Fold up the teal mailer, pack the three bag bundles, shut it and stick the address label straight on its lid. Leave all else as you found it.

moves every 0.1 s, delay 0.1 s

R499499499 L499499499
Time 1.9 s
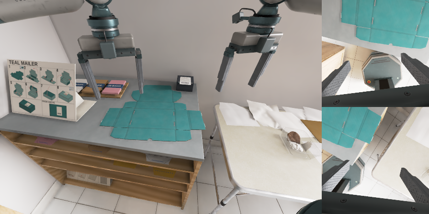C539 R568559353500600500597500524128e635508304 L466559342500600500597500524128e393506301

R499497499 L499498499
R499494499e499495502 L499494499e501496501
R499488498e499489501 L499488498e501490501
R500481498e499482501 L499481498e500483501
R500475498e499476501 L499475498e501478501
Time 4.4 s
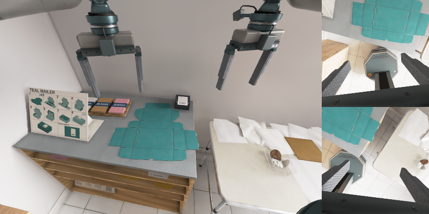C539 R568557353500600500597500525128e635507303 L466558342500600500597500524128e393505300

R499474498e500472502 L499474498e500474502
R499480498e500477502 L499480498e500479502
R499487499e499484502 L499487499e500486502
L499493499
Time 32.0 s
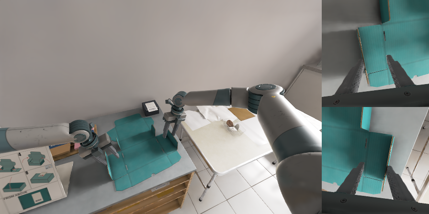C538 R511661379480597489586523545057e596568349 L437661341521597511586477545058e358565288

R522500510503500494500 L477500487497500507500
R544490521505500490500 L455490476495500510500e485481484
R553483522505500489509 L450484469494500511509e482476480
R543481498505500491500 L476482464496500509500e489480488
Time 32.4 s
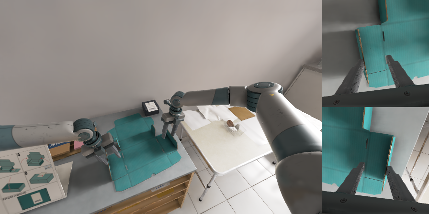C539 R513660379484598492587518545058e596566348 L435660338516598508587482545059e359564287

R530481467504500494509 L509482456497500506509e500487501
R518487442502500496500 L536486450498500505500e514495517
R512492433502500497505 L548491452498500504504e521501526
R505508438501500497500 L548507461e528512531
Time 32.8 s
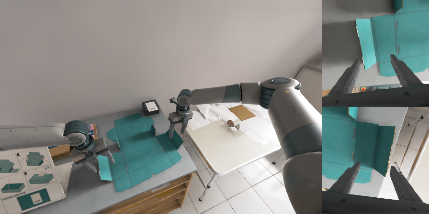C539 R525655374492600496588509546075e605560344 L433655326508600505588491546076e357559285

R498525448 L543525472498500502500
R491543464 L533543486
R486551478e480530507 L524552497
R489542489 L514542502
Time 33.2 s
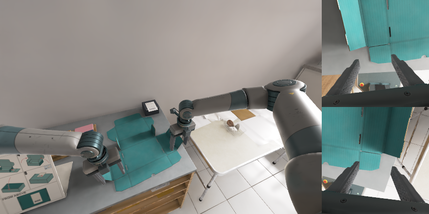C539 R525660357494600498589506546080e606563343 L446660316505600503589494546080e365564295

hold
R497509497
hold
L500500499
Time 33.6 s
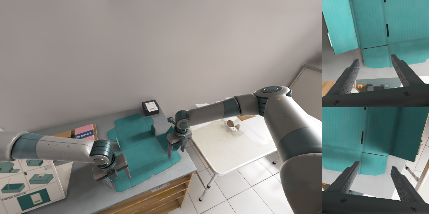C539 R522671354495600497589506546080e603569344 L450671317505600502589495546080e370572297

hold
hold
hold
R500500499 L499500499
